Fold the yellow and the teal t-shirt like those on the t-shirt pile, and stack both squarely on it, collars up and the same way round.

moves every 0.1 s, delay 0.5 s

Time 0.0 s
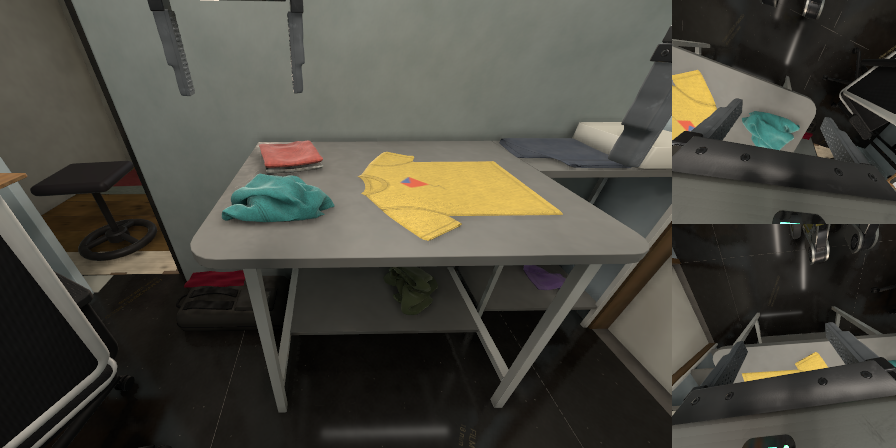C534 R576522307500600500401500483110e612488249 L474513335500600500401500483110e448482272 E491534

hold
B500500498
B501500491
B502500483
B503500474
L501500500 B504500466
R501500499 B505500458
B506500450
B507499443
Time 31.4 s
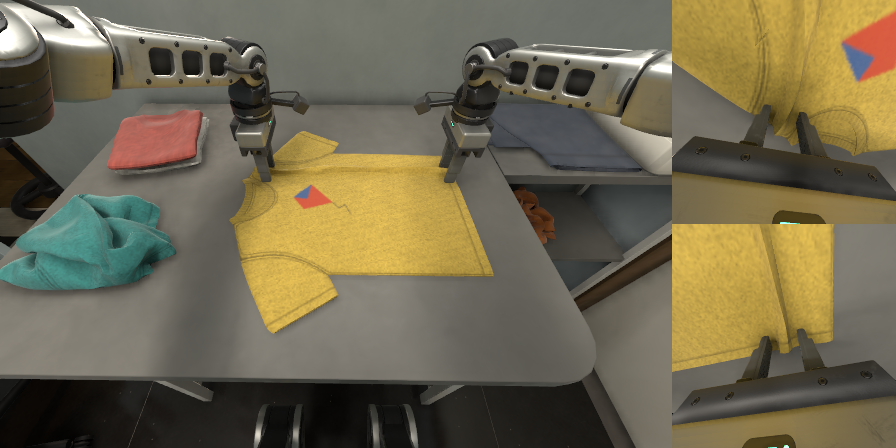C551 R559598365499600500500500600036e588528300 L464598365500600500500500400031e432521305 E500550

hold
hold
L500504500
hold
hold
hold
hold
L500503500
hold
hold
L500504500
hold
hold
hold
L500503500
hold
hold
L500504500
hold
hold
hold
hold
L500503500
hold
hold
L500504500
hold
hold
hold
hold
L500503500
hold
hold
L500504500
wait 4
L500503500
hold
hold
L500504500
hold
L500503500499500500497
R500504500500500500494 L500504500499500500493
hold
hold
L500503501
R501505500499500500494 L500503501500500500494
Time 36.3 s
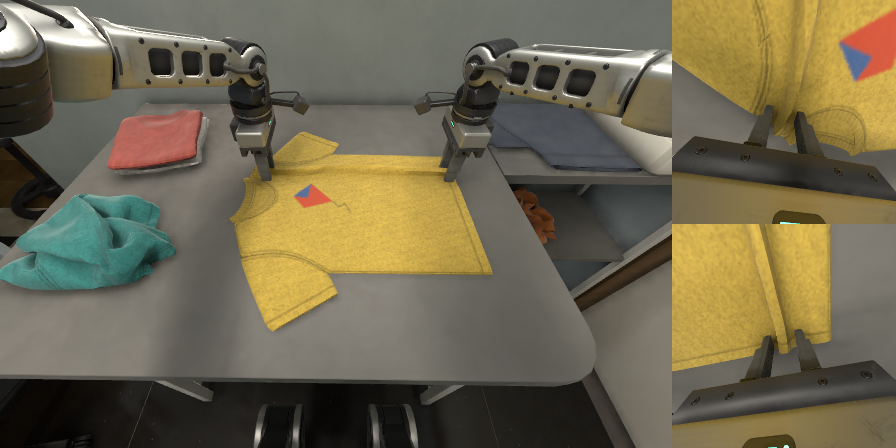C551 R559598365499600500500500600030e588528300 L464598365500600501500501400031e432521305 E500550

hold
R501504500500500500497 L500504500
hold
L500503500
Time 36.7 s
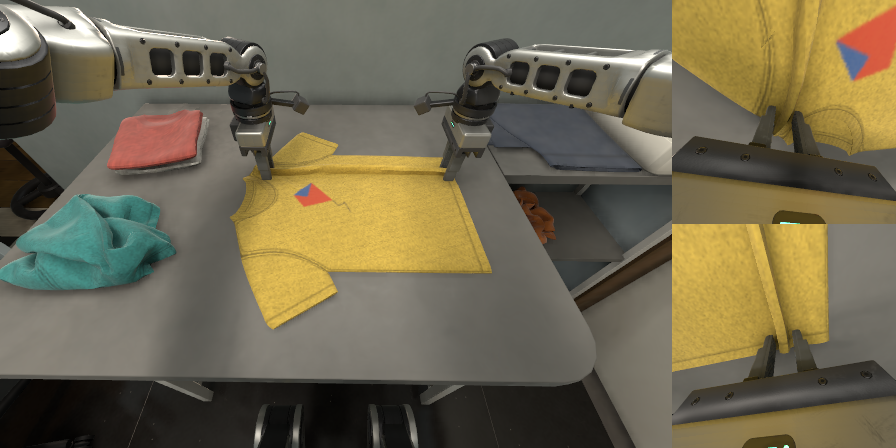C551 R559598365499600501500499600025e588528300 L464598365500600500500500400024e432521305 E500550

hold
R500504500499500499496 L500503500500500500494
L500504500
R501504500500500500500
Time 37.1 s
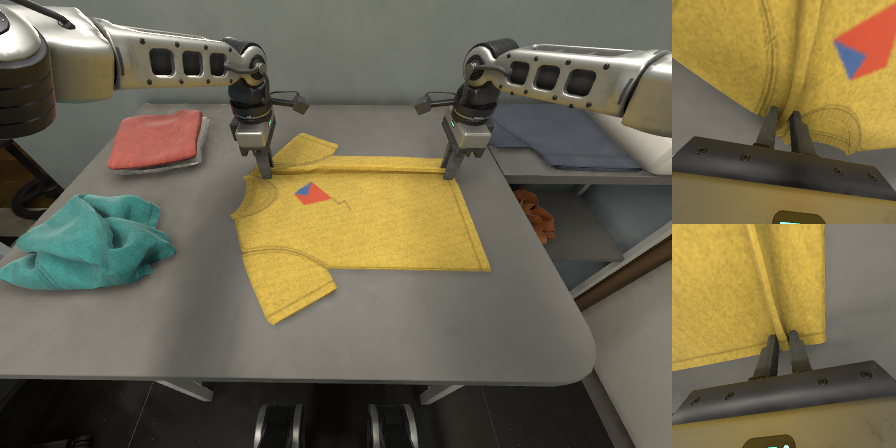C551 R559598365499600501500499600017e588528300 L464598365500600500500500400018e432521305 E500550

R501504500500500500497
R500504500500500500495 L500503500500500500495
hold
L500504500
hold
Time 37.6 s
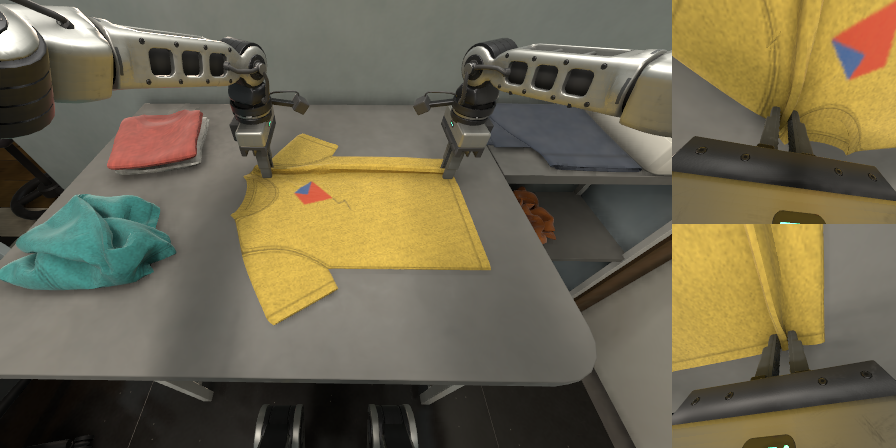C551 R559598365500600500500500600013e587528301 L464598365500600500500500400013e432521305 E500550

hold
hold
L500503500
hold
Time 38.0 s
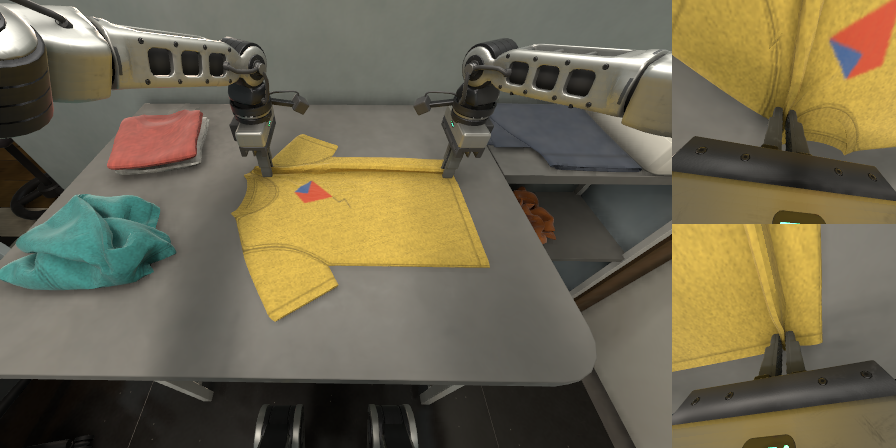C551 R559598365500600501500499600007e588528300 L464598365500600501500501400007e432521305 E500550

L500504500
R500503499
hold
hold
R501504500499500500500 L500503500
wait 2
R500505500
hold
L500504500
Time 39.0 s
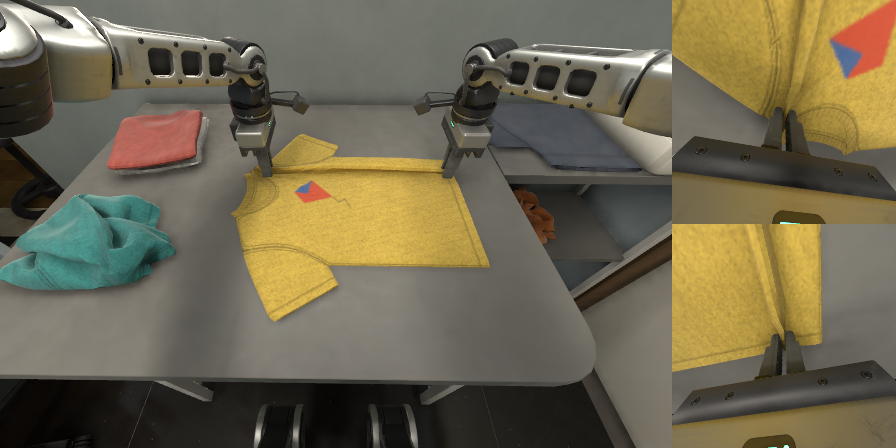C551 R559598365500600501500499600007e588528300 L464598365500600501500501400007e432521304 E500550

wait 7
L500503500
hold
hold
L500504500
hold
R501504500
hold
R500505500
hold
L500503500
hold
L500504500
hold
hold
hold
hold
hold
L500503500
hold
L500504500
hold
hold
hold
hold
hold
L500503500
hold
L500504500
hold
hold
hold
hold
hold
R501498500 L499496500499501501500
R502491500 L499488500
R502480500501500500495 L500479501500500500495
R501472500502500500500 L499472500501500500500
R500467501504500500500 L499467501503500500500
R500465502505500500500 L500464502506500500500
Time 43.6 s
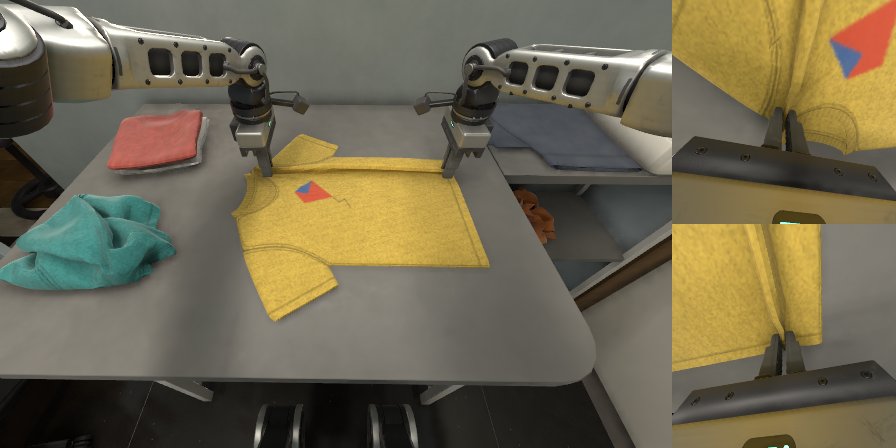C551 R560597365500600500500500600007e588528300 L464597365500600500500500400006e432520304 E500550

R500463503506500500500 L500463502507500500500
R501463503507500500500 L500464503507500500500
R500464504507500500500 L500464504506500500500
R500464505506500500500 L500463504506500500500
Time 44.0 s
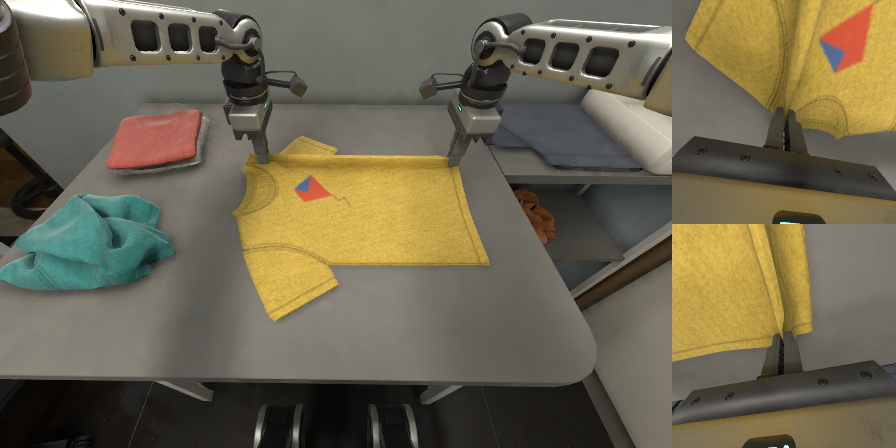C551 R560586365500600503500497600004e591523298 L463586365500600502499502400004e430514303 E500550

R500463505506500500500 L500463505506500500500e499480492
R500463506507500500500 L500464506507500500500e500481492
R500464506507500500500 L500464507507500500500e500483492
R500464507507500499500 L500464507508500500500
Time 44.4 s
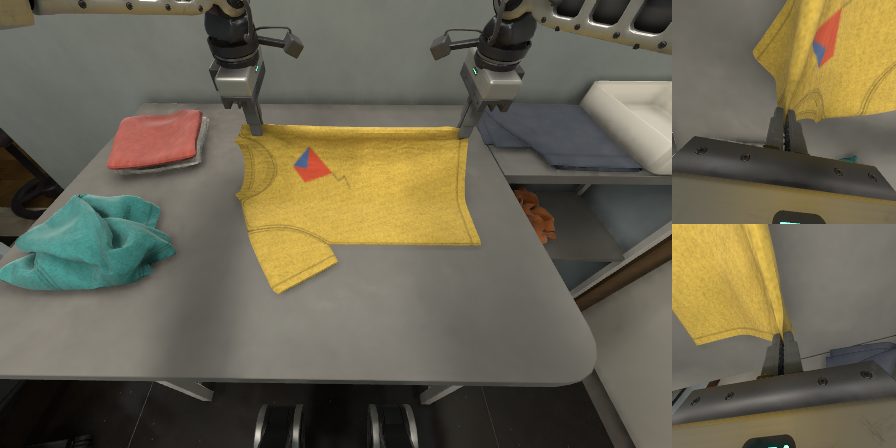C551 R560572366500599512500488599004e593517296 L463572366500599511499511401004e426506300 E500550

R500463509509500499500 L500464509509500500500
R500464511511500500500 L500464511510500500500
R500465514511500500500 L500464514511500500500
R501465516511500500500 L501465516511500500500
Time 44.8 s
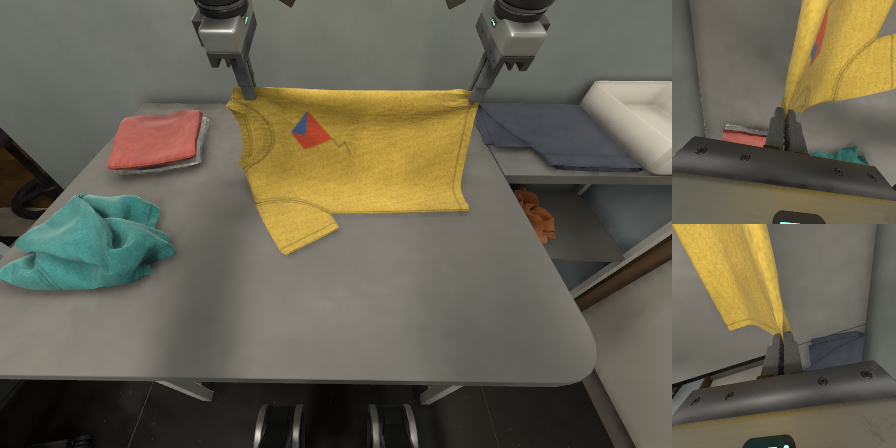C551 R560554369500597523500477597004e595509293 L463553369500598522499522402004e425496296 E500550

R500466518511500500500 L500466518511500500500
R500467520511500500500 L500467520511500500500
R500468523511500499500 L500468523511500500500
R500469524511500500500 L500470524511500500500
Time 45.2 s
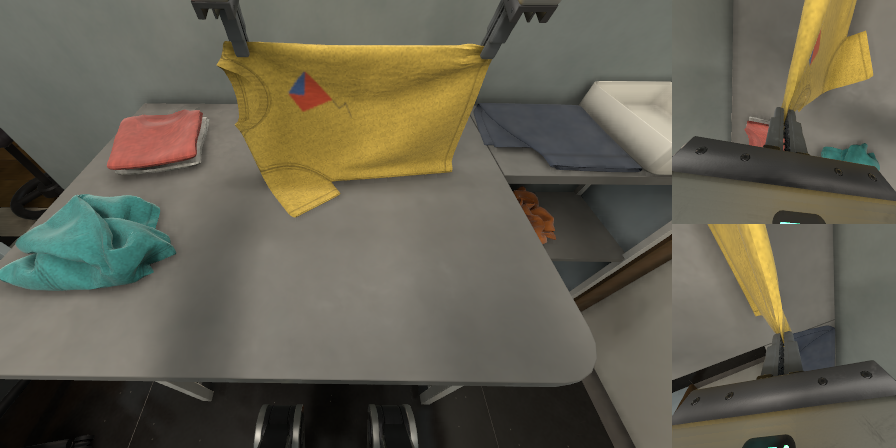C551 R560538374500593537500463593004e594503292 L463537374500593536499536407004e426491293 E500550

R501472523510500500500 L500473523510500500500
R501476521509500500500 L500476521509500500500
R500482518508500500500 L500482518508500500500
R500487514506500500500 L500487514506500500500
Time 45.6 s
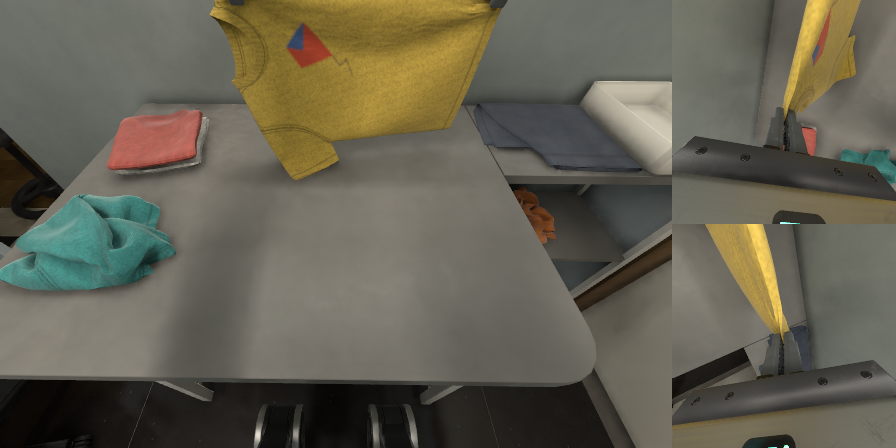C551 R560523382500586551500449586004e589499293 L463523383500586551499551414004e430488292 E500550

R500493508 L501493508
L500497503
hold
hold
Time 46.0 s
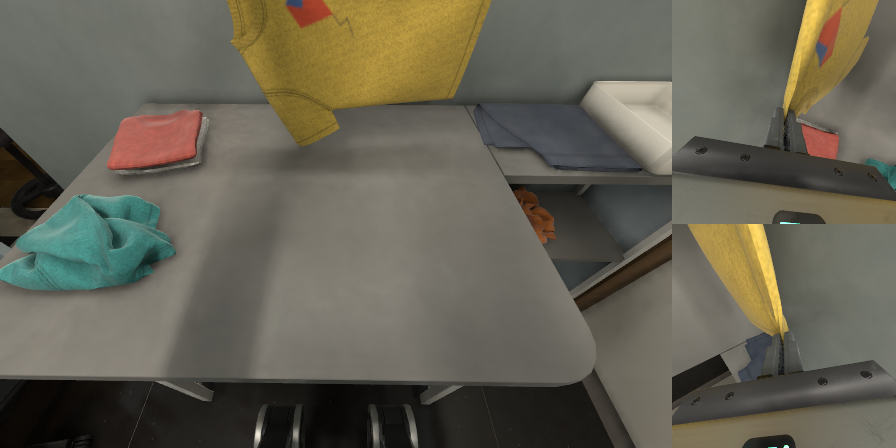C551 R560513391500578562500438578004e583497295 L463512392500579562499562421004e436489294 E500550

hold
hold
hold
hold
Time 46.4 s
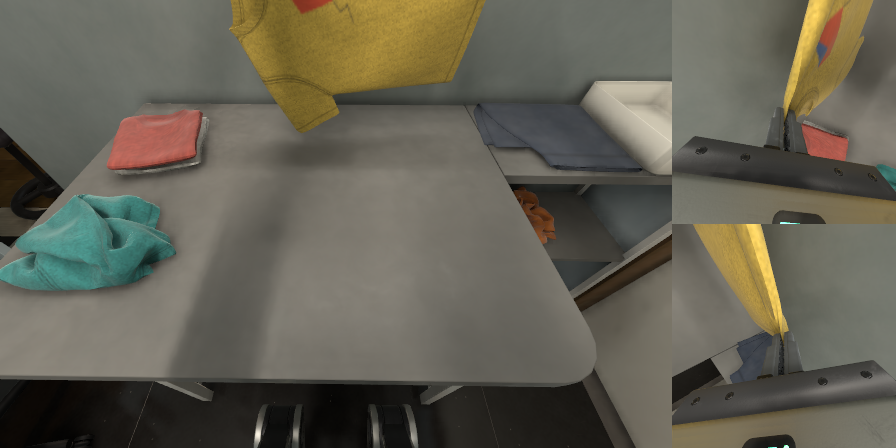C551 R560511393500577564500436577004e581497295 L463510394500577564499564423004e438490295 E500550

hold
hold
hold
hold
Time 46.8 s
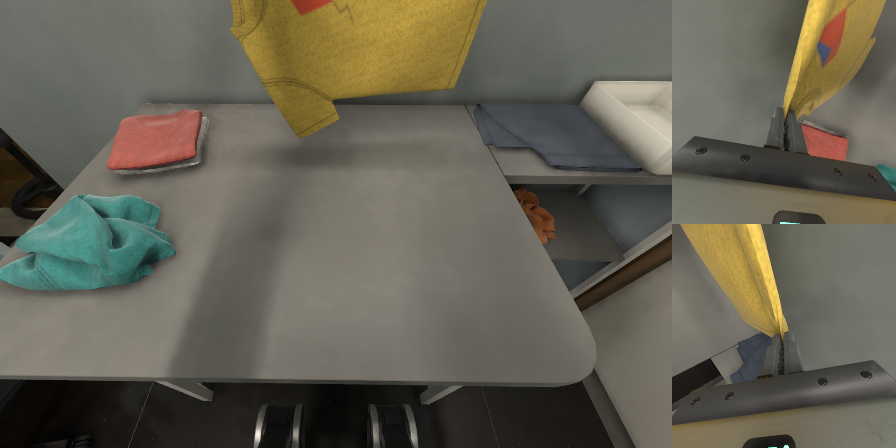C551 R560511393500577564500436577004e581497295 L463510394500577564499564423004e438490295 E500550

hold
hold
hold
hold
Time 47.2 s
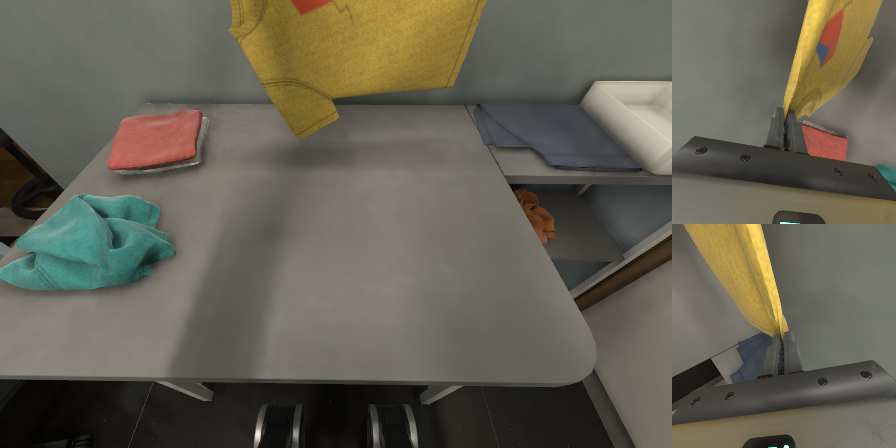C551 R560511393500577564500436577004e581497295 L463510394500577564499564423004e438490295 E500550

hold
hold
hold
hold
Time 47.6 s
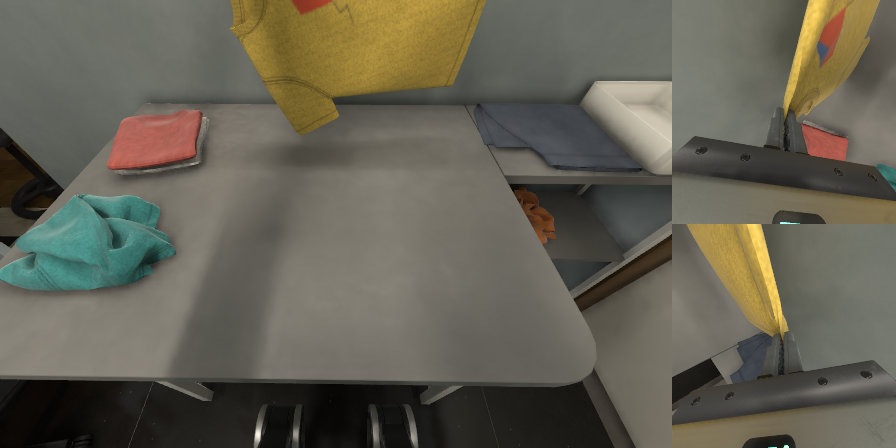C551 R560511393500577564500436577004e581497295 L463510394500577564499564423004e438490295 E500550

R500505499 L500506500
R500512499501501500500 L500512499501500500500
R500518498e513503496 L500518497
R500521494 L500522494e483497495
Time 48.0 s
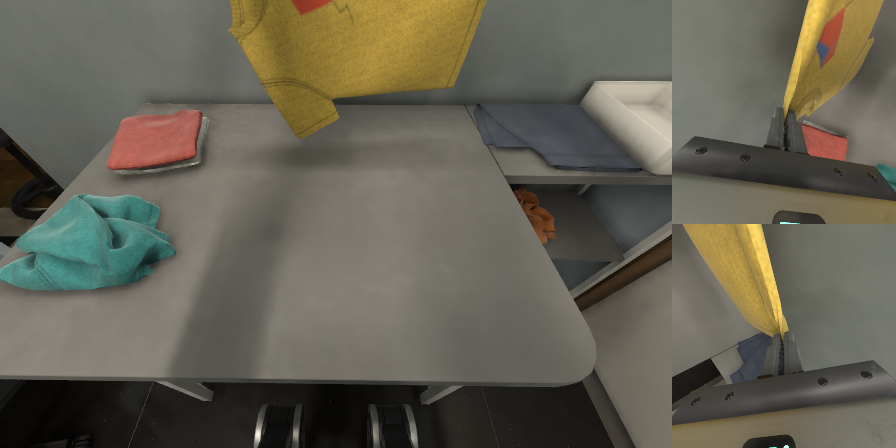C551 R560511393500577564500436577004e581497295 L463510394500577564499564423004e438490295 E500550

R500521488500500500500 L500524488500500499500e480494492
R500523483499500499500 L501522482499500499500
R500520478498500500500 L500520477
R500517475498500500500 L499517474498500500500
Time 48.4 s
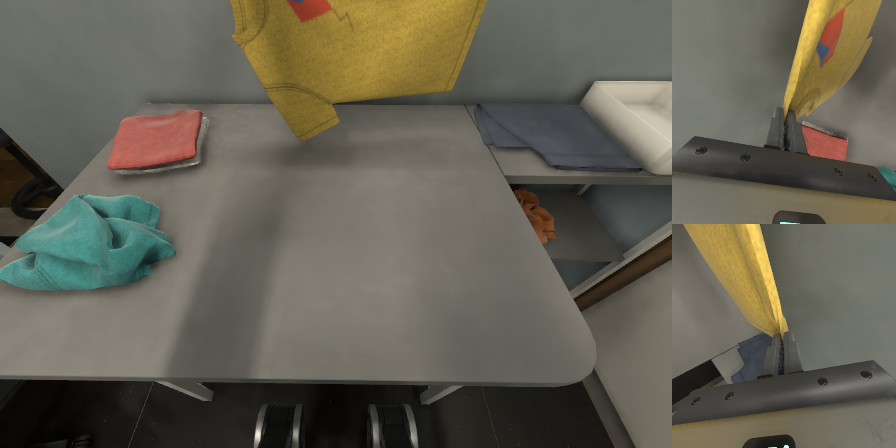C551 R560516393500577564501436577004e585498294 L463515393500577564499564423004e434490294 E500550

R500516473 L499516473
R500517473498500500500 L500516474498500500500
R500518474 L500518475498500500500
R500518475498500500500 L500519475498500500500
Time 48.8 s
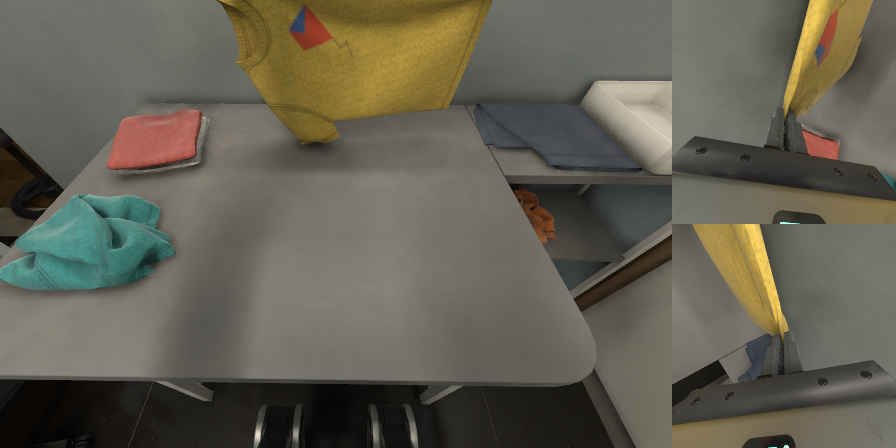C551 R560524387501577564500436577004e592499291 L464524387500577564500564423004e428488291 E500550

R500519476497500500500 L500520475498500500500
R500520476497500500500 L500520476497500500500e486505496
R500521477497500500500 L499521477497500500500e486507497
R500522477 L499521477497500500500e489504496
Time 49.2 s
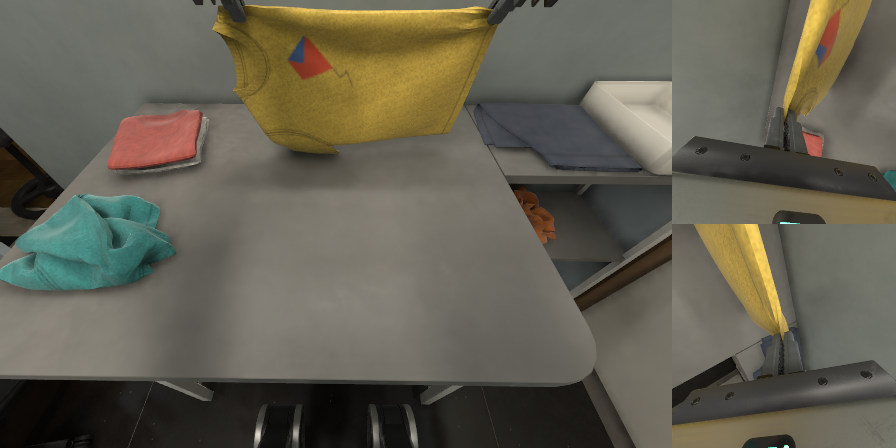C551 R560532375501578562501438578004e601502286 L463531376500579562500562421004e419485286 E500550

R500522477498500500500 L500521477
R500521477497500500500 L500521477498500500500
R500522477497500500500 L499522477497500500500e489509500
R500522477497500500500 L500522477497500500500e488513501
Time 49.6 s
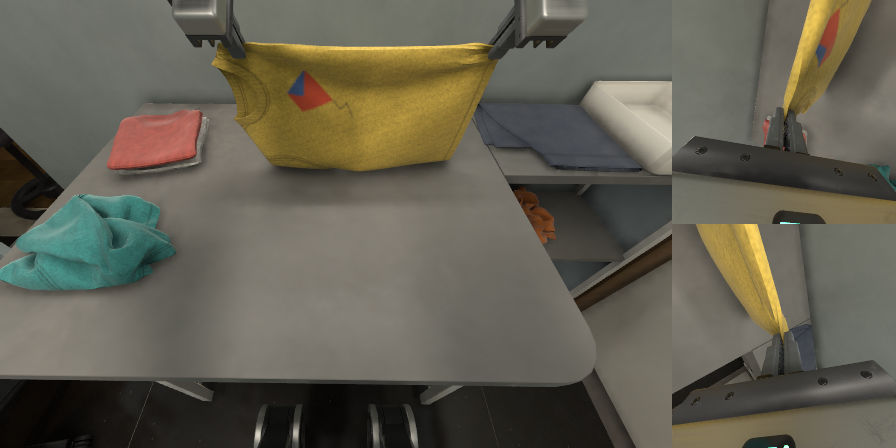C551 R560541364501581559500441581004e609505280 L463542364500581559500559419004e412485282 E500550

R499522478497500500500 L500522478497500500500
R500522478497500500500 L500522478497500500500
R500522478497500500500 L499522478497500500500
R500523478497500500500 L500523478497500500500
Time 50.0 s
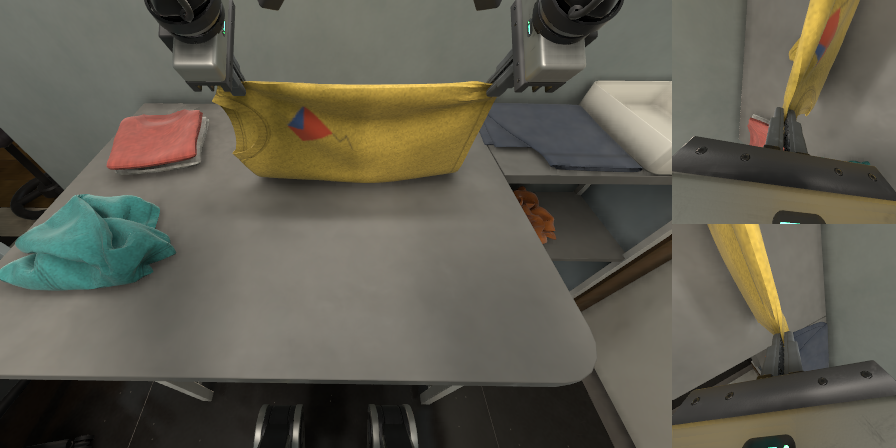C551 R560551353501583556500444583004e614509276 L463551354500583556500556417004e407488281 E500550

R500523478497500500500e506505493 L500524478497500500500e494513504
R500523478497500500500 L500523478497500501500e492515505
R500523479497500500500 L499523478497500500500e495511503
R500524479497500500500 L500523479496500500500e497508503
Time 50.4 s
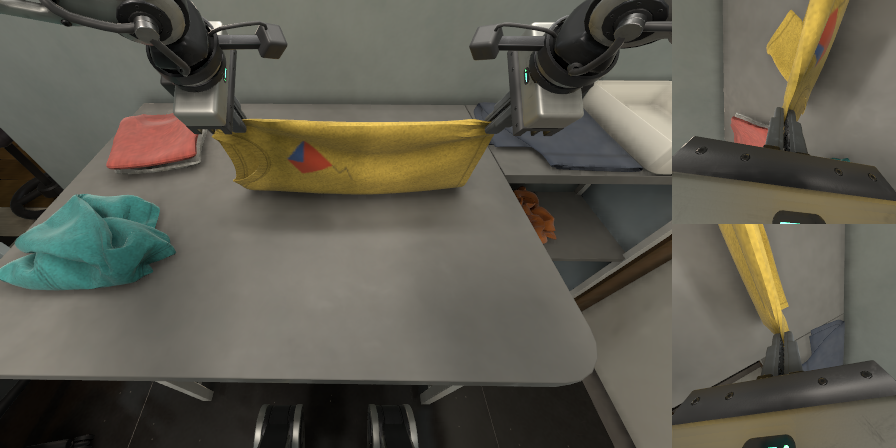C551 R560559345501585553500447585004e617511273 L463559345500585553500553415004e405490281 E500550

R500523479497500500500 L500523479496500500500e499508504
R499523479496500500500 L499524478497500500500e498510504
R499523479496500500500 L499524479497500500500e495518505
R500524479496500500500 L500524480496500500500e495521506
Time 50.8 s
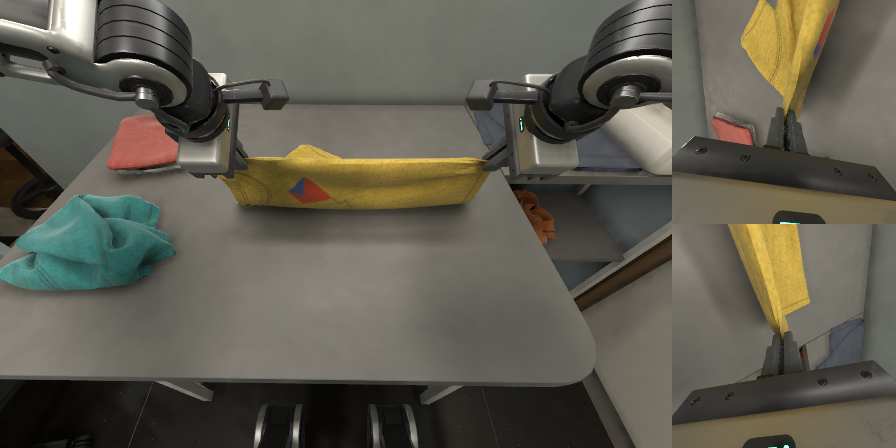C551 R560571334501587549500451587004e620515269 L463571334500587549500549413004e401496282 E500550

R500524479497500500500 L500524480496500500500
R500523479497500500500 L500523479497500500500
R500520479496500500500 L500520479497500500500
R500516481497500500500 L500516480497500500500
